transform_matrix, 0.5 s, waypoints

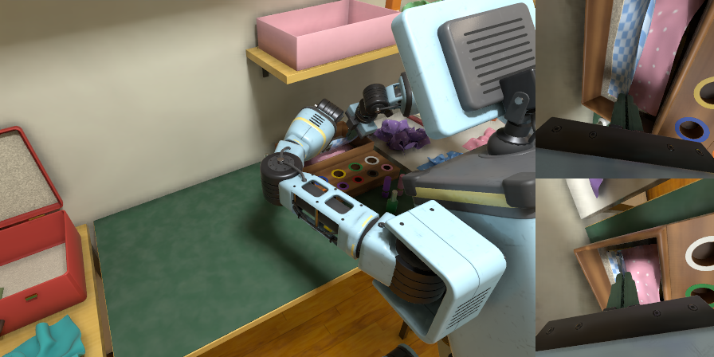R 684 -79 90, 48 0 -88, -88 1 -48, 2. L 685 92 91, 48 -1 -87, -87 0 -48, 2. Base. Camera -148 611 762, 72 -31 -63, -44 -89 -7
right matrix: -0.009 -0.877 0.480 0.684 -1.000 0.012 0.003 -0.079 -0.008 -0.480 -0.877 0.090; gripper: 0.002
left matrix: -0.003 -0.875 0.485 0.685 -1.000 0.000 -0.007 0.092 0.006 -0.485 -0.875 0.091; gripper: 0.002
base: 0.000 0.000 0.000

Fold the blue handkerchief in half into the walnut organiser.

right matrix: -0.010 -0.922 0.387 0.662 -1.000 0.011 0.000 -0.078 -0.005 -0.387 -0.922 0.069; gripper: 0.000
left matrix: -0.004 -0.921 0.389 0.663 -1.000 0.003 -0.003 0.092 0.002 -0.389 -0.921 0.070; gripper: 0.003
